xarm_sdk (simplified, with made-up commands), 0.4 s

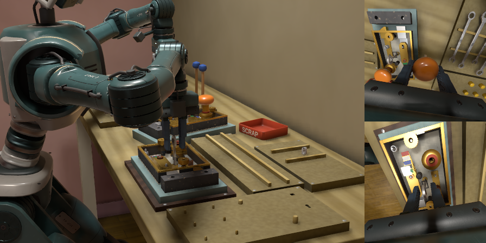R 319 -203 70, -1 -1 -100, 98 19 -1, 26. L 340 232 148, 0 0 -100, -20 98 0, 51. Base. Camera 201 -1373 460, 11 96 -27, 99 -13 -3
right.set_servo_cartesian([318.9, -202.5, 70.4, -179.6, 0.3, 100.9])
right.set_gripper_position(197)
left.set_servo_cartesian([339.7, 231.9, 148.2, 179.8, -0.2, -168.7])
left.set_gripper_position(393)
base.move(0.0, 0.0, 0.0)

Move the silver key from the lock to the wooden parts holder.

right.set_servo_cartesian([318.8, -203.0, 70.5, -179.8, -0.1, 100.9])
right.set_gripper_position(14)
left.set_servo_cartesian([339.6, 231.8, 148.8, 179.8, -0.2, -168.7])
left.set_gripper_position(316)
